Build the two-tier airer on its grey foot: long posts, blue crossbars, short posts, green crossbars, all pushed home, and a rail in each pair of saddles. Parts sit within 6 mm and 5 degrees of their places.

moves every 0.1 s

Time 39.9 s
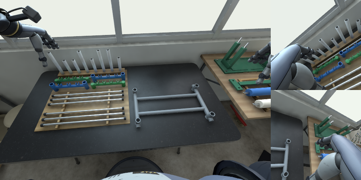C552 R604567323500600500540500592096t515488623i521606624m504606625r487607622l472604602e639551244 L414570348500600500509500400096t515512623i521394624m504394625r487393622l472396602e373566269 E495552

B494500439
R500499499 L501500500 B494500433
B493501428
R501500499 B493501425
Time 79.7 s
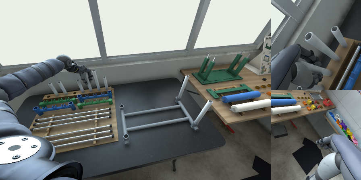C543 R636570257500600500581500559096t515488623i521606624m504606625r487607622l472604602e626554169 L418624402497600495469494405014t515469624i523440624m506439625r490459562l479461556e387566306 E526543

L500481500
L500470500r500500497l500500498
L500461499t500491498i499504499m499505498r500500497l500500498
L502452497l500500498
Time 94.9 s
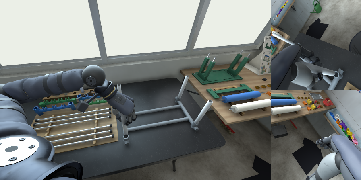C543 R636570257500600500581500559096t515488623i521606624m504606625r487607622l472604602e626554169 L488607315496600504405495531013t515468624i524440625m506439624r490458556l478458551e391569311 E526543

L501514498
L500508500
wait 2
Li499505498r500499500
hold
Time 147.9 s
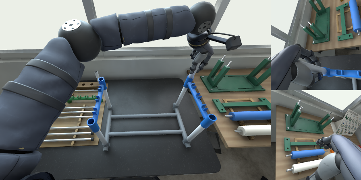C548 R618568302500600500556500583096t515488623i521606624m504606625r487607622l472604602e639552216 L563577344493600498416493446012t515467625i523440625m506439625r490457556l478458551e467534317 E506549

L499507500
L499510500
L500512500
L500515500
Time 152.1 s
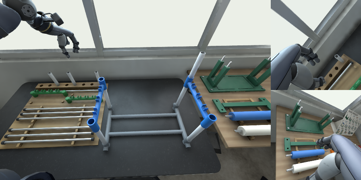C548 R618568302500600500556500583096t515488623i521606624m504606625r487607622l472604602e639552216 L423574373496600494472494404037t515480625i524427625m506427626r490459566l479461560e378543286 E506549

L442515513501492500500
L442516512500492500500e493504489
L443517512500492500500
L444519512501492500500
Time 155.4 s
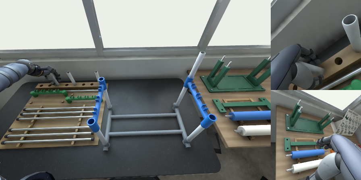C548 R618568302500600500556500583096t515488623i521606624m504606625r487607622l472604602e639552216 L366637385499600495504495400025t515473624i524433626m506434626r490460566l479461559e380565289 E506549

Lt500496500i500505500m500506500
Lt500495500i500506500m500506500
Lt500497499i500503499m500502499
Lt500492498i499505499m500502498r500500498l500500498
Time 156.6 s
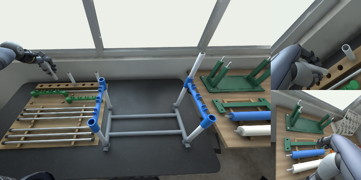C548 R618569302500600500556500583096t515488623i521606624m504606625r487607622l472604602e639552216 L374612383497600495496495400013t515468624i524442625m506438625r491460559l479460553e375556284 E506549

L542458488500509500500t500492498r499499498l500499498
L547462487500509500500t500491497i499504499m500504498
L550466486499510499500t500490497r499499498
L552468485499510499500i499505499m500505498l500499499
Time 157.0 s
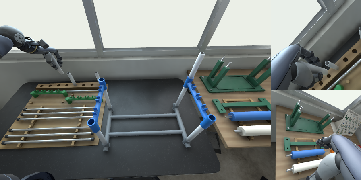C548 R618569302500600500556500583096t515488623i521606624m504606625r487607622l472604602e639552216 L392598378497600496484495401012t515468624i523442625m506439625r490459557l479459552e373552279 E506549

L553470485499509500500r500499499e502489502
L554472485500509500500r500498499e503489504
L555473485500510499500e505492508
L555474485499510499500e507492511
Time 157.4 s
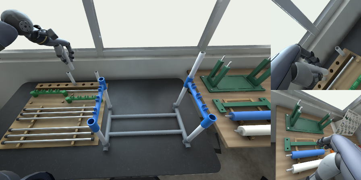C548 R618568302500600500556500583096t515488623i521606624m504606625r487607622l472604602e639552216 L418583371496600496468495405012t515468624i523442626m507439625r490457556l478459551e374547280 E506549

L554475484499510500500e509489513
L554476483500510500500e511489515
L555477482500509499500t500491498i500504499e512488515
L555478481499509499500t500493499i500503499m499503499e514488517
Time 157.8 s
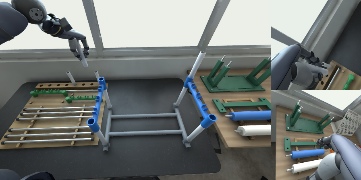C548 R618568302500600500556500583096t515488623i521606624m504606625r487607622l472604602e639552216 L439574365496600497456495410012t515468624i523442626m507439625r490457556l478459551e378542286 E506549

L555479480499509500500t500493498r500500501e517486519
L555480479500510500500i499502499e519485519
L554481477500510500500l500500501e521485519
L554482476500509499500e523485519
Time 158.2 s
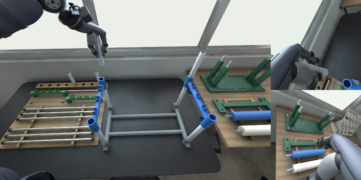C548 R618568302500600500556500583096t515488623i521606624m504606625r487607622l472604602e639552216 L463565355495600497444495418013t515468624i523442625m506438625r490457557l478459551e386536295 E506549

L555483475500509499500e525484519
L554485473499510500500e529484520
L554486472500510500500e531483518
L554487472500509499500e533483517
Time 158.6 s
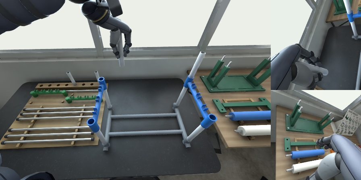C548 R618568302500600500556500583096t515488623i521606624m504606625r487607622l472604602e639552216 L490557342494600498431495428013t515468624i523442625m506438625r490457557l478459552e399528303 E506549

L553489471500509499500e535484516
L552490469500509500500e538484514
L552491468500509500500e540484512
L552492467500510499500e542486511
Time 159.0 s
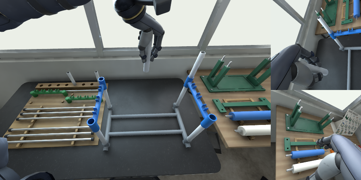C548 R618568302500600500556500583096t515488623i521606624m504606625r487607622l472604602e639552216 L514553329494600499422495438013t515468624i523442625m506438625r490457557l478459552e416521310 E506549

L551494466500510499500e544488509
L551496465500509500500e546488506
L551497465500509500500e548488503
L551499465500510499500e548491501
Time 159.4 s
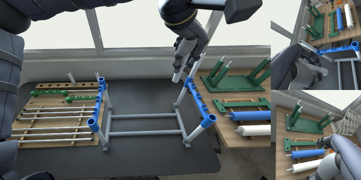C548 R618568302500600500556500583096t515488623i521606624m504606625r487607622l472604602e639552216 L536551314494600500413495450013t515468624i523442625m506438625r490457557l478459552e436515313 E506549

L551502466499509499500e548494498
L549506467499509499500e548497496
L546510468500509500500e546498494
L539516473500508500500t501491498i500504499m500504499e537491489
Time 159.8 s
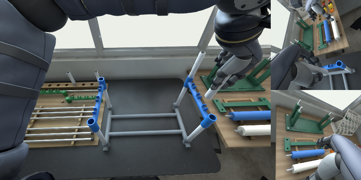C548 R618568302500600500556500583096t515488623i521606624m504606625r487607622l472604602e639552216 L558555299494600500407494463013t515468624i523442625m506438625r490457557l478459552e458513311 E506549

L531522479500507499500r500500499l501500499e527486486
L519525487500505499500t501490497i499505498m500505498e516494492
L508526494500504499500l500500499e509505500
L502522499t500492497i499503498m500504498
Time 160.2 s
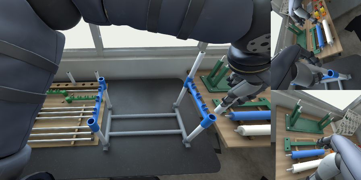C548 R618568302500600500556500583096t515488623i521606624m504606625r487607622l472604602e639552216 L565566294494600500405494470012t515468624i523442625m506439625r490457556l478459551e466511308 E506549

L500515500t500493498i500502499m500503499
L499508500l501500501
Lr500500501
L500500500
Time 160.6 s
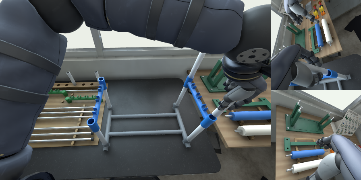C548 R618568302500600500556500583096t515488623i521606624m504606625r487607622l472604602e639552216 L565569294495600500405495470012t515468624i524442625m506438625r490457557l479459552e467513309 E506549

hold
hold
hold
L499502499499500501500
L499505499
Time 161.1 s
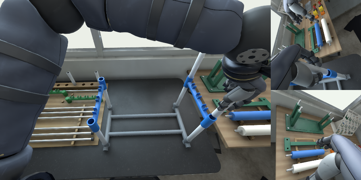C548 R618568302500600500556500583096t515488623i521606624m504606625r487607622l472604602e639552216 L565569294494600499405494470012t515468624i524442625m506438625r490457557l479459552e467513309 E506549

L499506499499500501500
L499506499
L499506500
L500506500
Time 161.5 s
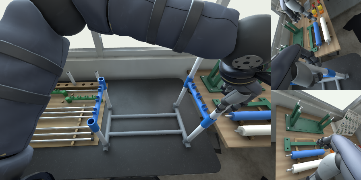C548 R618568302500600500556500583096t515488623i521606624m504606625r487607622l472604602e639552216 L565572294493600499405493470012t515468624i524442625m506438625r490457557l479459552e467514309 E506549

L500508500
L500509500
L500506500
hold
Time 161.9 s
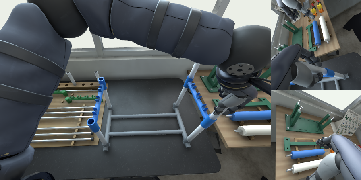C548 R618568302500600500556500583096t515488623i521606624m504606625r487607622l472604602e639552216 L565575294493600499405493470012t515468624i524442625m506439625r490457557l479459552e468515310 E506549

hold
hold
L499501500
L499504500
L500506500
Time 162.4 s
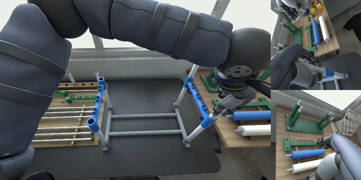C548 R618568302500600500556500583096t515488623i521606624m504606625r487607622l472604602e639552216 L565576294493600499405493470012t515468624i524442625m506438625r490457557l479459552e468516310 E506549

L500506500
L500506500
L499508500
L499511500t500491498i499503499m500504499
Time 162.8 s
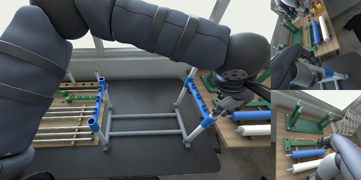C548 R618568302500600500556500583096t515488623i521606624m504606625r487607622l472604602e639552217 L565577294494600499405494470012t515468624i524442625m506439625r490457557l479459552e468516311 E506549

L499513500i499504499r500500499
L499516500t501490497m500504498l500500499
L499518501
L499519501t501489497
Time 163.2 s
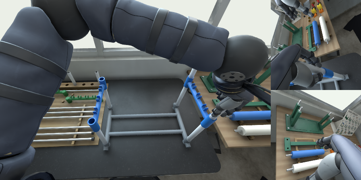C548 R618568302500600500556500583096t515488623i521606624m504606625r487607622l472604602e640552217 L566578295495600499405495470011t515468624i523444624m506440624r490457557l478459551e469517311 E506549

L499521501
hold
hold
L499514501t500494499i500501500m500502500e502510504
L499507501t500499500i500499500m500501500
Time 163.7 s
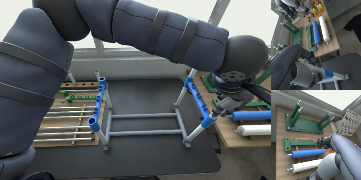C548 R618568302500600500556500583096t515488623i521606624m504606625r487607622l472604602e640552217 L566578295495600499405495470011t515468624i523444624m506440624r490457556l478459551e469518312 E506549

L499497501t500502500i500499500m500499500
L499486500t500503500i500497500m500497500
L499469500t500504500i500497500m500496500
L498455500t500507500i500489500m500492500r500501502l500501501
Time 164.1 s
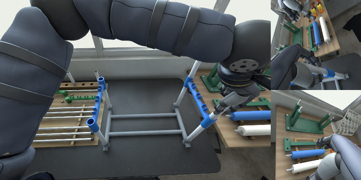C548 R618568302500600500556501583096t515488623i521606624m504606625r487607622l472604602e639552216 L565573294493600498405493470017t515471624i524441625m506438624r490457556l478459551e467516310 E506549

L496447502500499500500t500508500i500487501m500491501r500502504l501503503
L491445507500497500500r500501503l500502505
L477456519500495500500m500496501r500503504
L462472531500494500500i500498500r500501505l500500502
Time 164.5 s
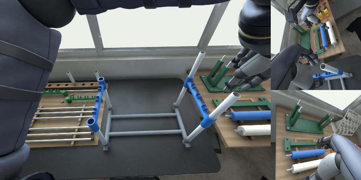C548 R618568302500600500556500583096t515488623i521606624m504606625r487607622l472604602e639552217 L560549298493600499406493466036t515479624i524428626m506428625r490459560l478461555e461510309 E506549

L453488538500494500500l501500502
L450499540500493500500r500499503
L451507540500493500500r500500502
L452510539500494500500l500500502e453514505
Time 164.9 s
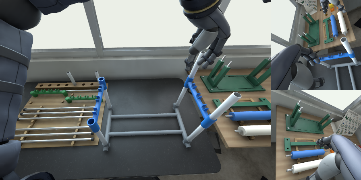C548 R618568302500600500556500583096t515488623i521606624m504606625r487607622l472604602e639552216 L539547315494600498410494456037t515480624i524427626m506427626r490460565l479461557e441514312 E506549

L453513538500494501500e455513501
L452514538500493501500
L451515538500493500500l500500501
L451516537500494500500
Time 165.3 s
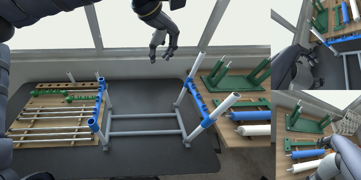C548 R618568302500600500556500583096t515488623i521606624m504606625r487607622l472604602e639552216 L520553330494600497414494449037t515480624i524427626m506427626r490460566l479461559e421521312 E506549

L450516535501494501500e461517492
L450516533501493501500e463515489
L449515532500493500500e465518488
L448516531500494500500e468518487
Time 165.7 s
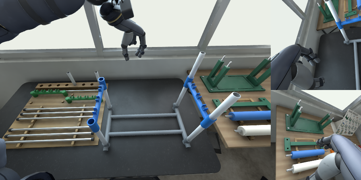C548 R618568302500600500556500583096t515488623i521606624m504606625r487607622l472604602e639552216 L495561347494600497421494439037t515480624i524427626m506427626r490460566l478461559e405529308 E506549

L447515530500494500500e469516485
L446515529500493500500e472514484
L445516527501493500500
L445516526501494501500
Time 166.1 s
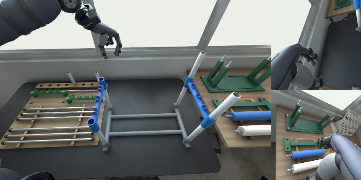C548 R618568302500600500556500583096t515488623i521606624m504606625r487607622l472604602e639552216 L472568359495600497427494432037t515480624i524427626m506427626r490460566l478461559e392537301 E506549

L445515525500494501500
L444515523500493500500
L443516521501493500500e482510483
L443516520501493500500e484508483
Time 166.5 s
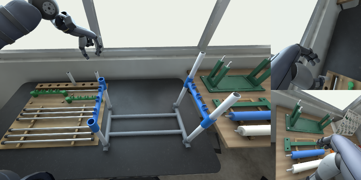C548 R618568302500600500556500583096t515488623i521606624m504606625r487607622l472604602e639552216 L450574368495600496433494426037t515480624i524427626m506427626r490460566l478461559e383542293 E506549

L443516520500494500500e489508488
L443518520500494500500e491509490
L444520519500493501500
L445523518500493501500
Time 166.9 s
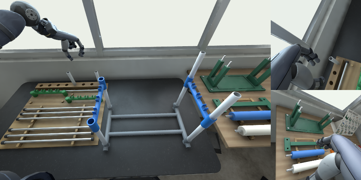C548 R618568302500600500556500583096t515488623i521606624m504606625r487607622l472604602e639552216 L422582378496600496442494419037t515480624i524427626m506427626r490460566l478461559e379546289 E506549

L448526517501494500500
L451529516501494500500
L460531514501494501500
L471532511501495501500
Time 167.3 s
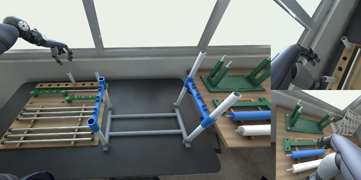C548 R618568302500600500556500583096t515488623i521606624m504606625r487607622l472604602e639552216 L401595385496600496450495414037t515480624i524427626m506427626r490460566l478461559e379551289 E506549

L482531506500496500500e500508502
L491528503500497500500e501506502
L497522501
L499516500
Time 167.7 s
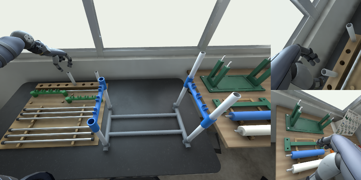C548 R618568302500600500556500583096t515488623i521606624m504606625r487607622l472604602e639552216 L395607386496600496454495412037t515480624i524427626m506427626r490460566l478461559e379555290 E506549

L500508500
hold
L501500500
hold
L500502500t500495500i500505500m500504500
